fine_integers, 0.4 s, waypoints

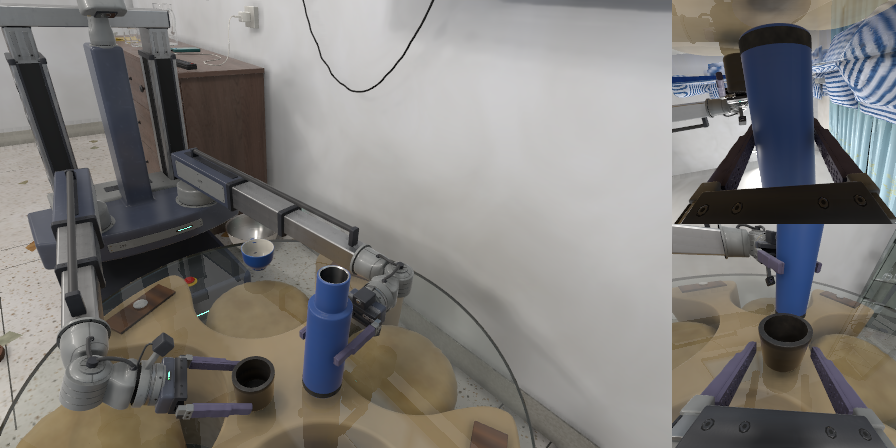R 821 -69 488, 33 86 -39, 94 -35 0, 80. L 887 61 568, 16 -99 -5, 99 16 0, 72. Camera 1248 -248 1097, -65 57 -51, 63 77 6
82142,-6921,48827,-18075,-12504,-11977,8000,88692,6079,56843,11264,13224,-10719,7232

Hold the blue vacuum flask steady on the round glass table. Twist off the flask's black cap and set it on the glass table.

79644,-13338,51939,-16974,-11689,-12936,8000,79672,12139,58146,10369,12729,-8675,6382
